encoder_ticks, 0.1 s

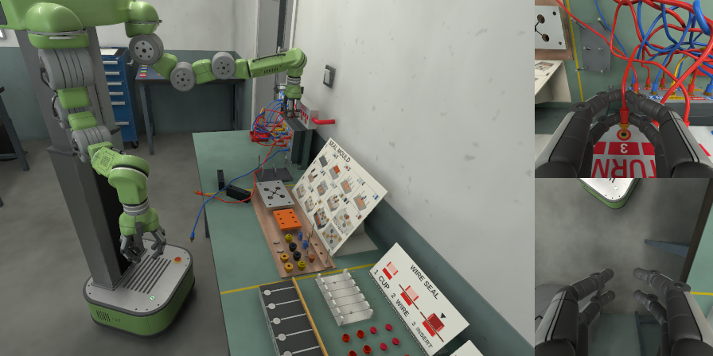R joints 35 -26 87 45 49 -133 -21, 405 -421 123, 0 0 -100, 82 57 0, 27, tips 18 -21 147, 18 21 146, -18 22 146, -18 -21 146. L joints 22 52 43 9 47 -129 -36, 642 422 263, 1 0 -100, -49 87 0, 2, tips 18 7 147, 18 -10 148, -18 -10 146, -18 13 146. Torso joints 748. Base. Camera 837 -938 756, -17 83 -52, 97 24 6
2443,1747,3034,2557,2604,539,1813,27,18,-21,147,18,21,146,-18,22,146,-18,-21,146,2297,2636,2538,2147,2578,577,1639,2,18,7,147,18,-10,148,-18,-10,146,-18,13,146,748,0,0,2048

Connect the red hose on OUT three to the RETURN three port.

2444,1747,3034,2557,2604,539,1813,26,18,-22,147,18,22,146,-18,22,147,-18,-22,147,2298,2689,2457,2157,2559,610,1617,0,18,-22,129,18,31,119,-18,26,122,-18,-25,122,748,0,0,2048
